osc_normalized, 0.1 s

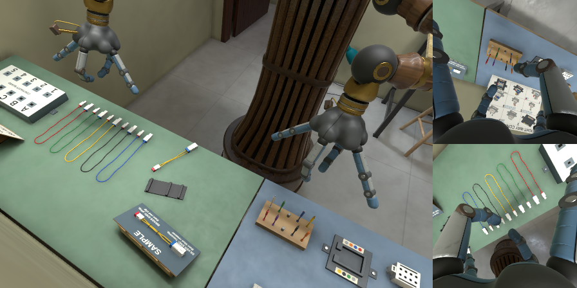R 716 -487 1014, 33 -7 -94, -93 -21 -31, 29, tips 0 -24 162, 146 0 158, 0 24 163, -144 0 159. L 672 253 1014, 34 1 -94, -88 37 -31, 60, tips 0 40 179, 146 0 158, 0 -40 179, -146 0 157. Base. Camera 1151 198 1577, -57 -29 -77, -51 86 6

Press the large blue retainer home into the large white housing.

done
